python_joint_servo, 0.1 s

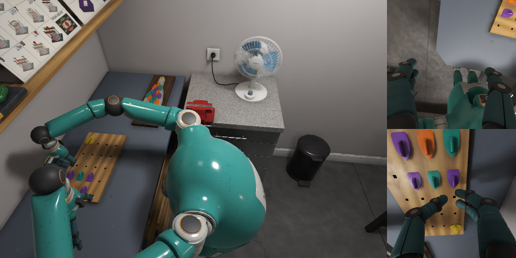R joints 121 42 -92 55 104 -91 46, 640 -163 89, -1 -11 -99, 99 -16 1, 14, tips 0 -16 145, 12 14 146, -12 15 147. L joints 123 72 -54 108 -59 115 -16, 400 190 282, 0 0 -100, 0 -100 0, 126, tips 0 75 145, 12 -74 147, -12 -74 147. Torso joints 412. Base. Camera 53 495 1002, 0 -69 -73, -100 2 -2
right.servo_j([2.115, 0.742, -1.603, 0.962, 1.809, -1.594, 0.809])
right.gripper.move(0.014)
right.move_thumb(0.000, -0.016, 0.145)
right.move_index(0.012, 0.014, 0.146)
right.move_middle(-0.012, 0.015, 0.147)
left.servo_j([2.150, 1.261, -0.940, 1.882, -1.038, 2.000, -0.285])
left.gripper.move(0.126)
left.move_thumb(0.000, 0.075, 0.145)
left.move_index(0.012, -0.074, 0.147)
left.move_middle(-0.012, -0.074, 0.147)
torso.move(0.412)
base.move(0.000, 0.000, 0.000)

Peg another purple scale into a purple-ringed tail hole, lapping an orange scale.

right.servo_j([2.092, 0.690, -1.600, 0.900, 1.793, -1.574, 0.797])
right.move_thumb(0.000, -0.015, 0.145)
right.move_index(0.012, 0.015, 0.147)
left.servo_j([2.150, 1.261, -0.939, 1.882, -1.037, 2.000, -0.285])
